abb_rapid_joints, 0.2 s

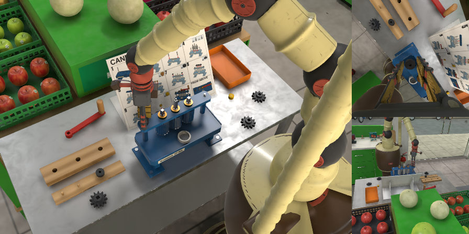R joints -27 12 37 96 0 35 150, 490 238 225, -1 0 -100, 83 -55 -1, 39. Torso joints 312. Base. Camera -171 591 1233, 48 -36 -80, -56 -83 3
MoveAbsJ [-27.2,11.8,36.7,96.3,0.5,35.1,150.4], vmax, fine, tool0;
g_MoveTo 39.3;
Set_torso [311.6];
Set_base [0.0,0.0,0.0];

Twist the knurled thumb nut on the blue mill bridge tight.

MoveAbsJ [-27.3,11.8,36.7,96.2,0.2,35.3,121.7], vmax, fine, tool0;
Set_base [0.0,0.1,0.0];
